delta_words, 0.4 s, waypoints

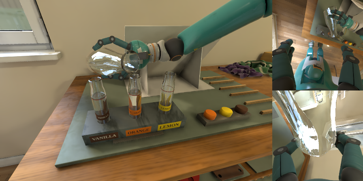R -105 97 339, -98 11 -17, -14 -98 14, 70, tips 0 -47 145, 12 39 146, -12 41 147. L -131 -149 215, 0 100 0, 89 0 45, 126, tips 0 75 145, 12 -74 147, -12 -74 147. Base. Head -27 31. Camera 279, 0 52 86, 100 0 0

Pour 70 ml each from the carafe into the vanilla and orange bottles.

R down 9 tipnear 5 tipright 5 close 15t500532494i500477496m500475496 L right 0
